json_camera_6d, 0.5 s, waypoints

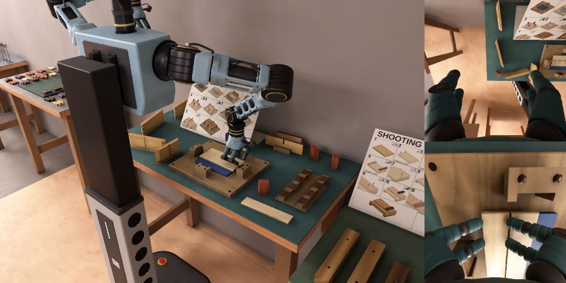R 101 88 1384, 4 87 48, -65 39 -65, 31, tips 19 -24 108, 19 23 108, -19 23 108, -19 -24 109. L -336 -480 1542, 4 87 49, 76 29 -58, 112, tips 19 66 131, 19 -66 131, -19 -66 131, -19 66 131. Base. Camera 781, -4 -87 -49
{"right": {"position": [0.101, 0.088, 1.384], "rotation": [0.756, 0.292, -0.585, -0.653, 0.387, -0.651], "gripper": 0.031, "thumb": [0.019, -0.024, 0.108], "index": [0.019, 0.023, 0.108], "middle": [-0.019, 0.023, 0.108], "ring": [-0.019, -0.024, 0.109]}, "left": {"position": [-0.336, -0.480, 1.542], "rotation": [0.648, -0.392, 0.653, 0.761, 0.290, -0.580], "gripper": 0.112, "thumb": [0.019, 0.066, 0.131], "index": [0.019, -0.066, 0.131], "middle": [-0.019, -0.066, 0.131], "ring": [-0.019, 0.066, 0.131]}, "base": [0.000, 0.000, 0.000]}

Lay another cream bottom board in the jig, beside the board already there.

{"right": {"position": [0.102, 0.082, 1.383], "rotation": [0.756, 0.292, -0.585, -0.653, 0.388, -0.650], "gripper": 0.032, "thumb": [0.019, -0.024, 0.108], "index": [0.019, 0.023, 0.109], "middle": [-0.019, 0.024, 0.109], "ring": [-0.019, -0.023, 0.109]}, "left": {"position": [-0.336, -0.480, 1.543], "rotation": [0.648, -0.392, 0.654, 0.761, 0.289, -0.581], "gripper": 0.112, "thumb": [0.019, 0.066, 0.131], "index": [0.019, -0.066, 0.131], "middle": [-0.019, -0.066, 0.131], "ring": [-0.019, 0.066, 0.131]}, "base": [0.000, 0.000, 0.000]}
